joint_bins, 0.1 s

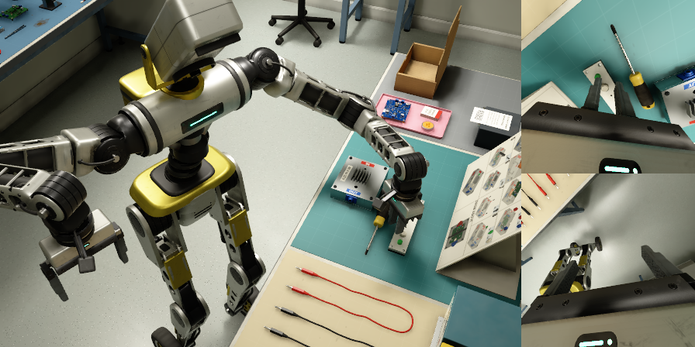R joints 10 111 13 112 119 -103 25, 310 -394 1199, 0 0 -100, 0 -100 0, 110. L joints 45 43 -38 88 58 -104 -83, 480 306 923, 0 0 -100, -94 34 0, 23. Torso joints 468. Base. Camera 936 -515 2005, -54 45 -71, 65 76 -2

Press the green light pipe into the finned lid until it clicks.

128 128 128 128 128 128 128 255 129 124 128 122 125 130 136 54 128 128 128 128
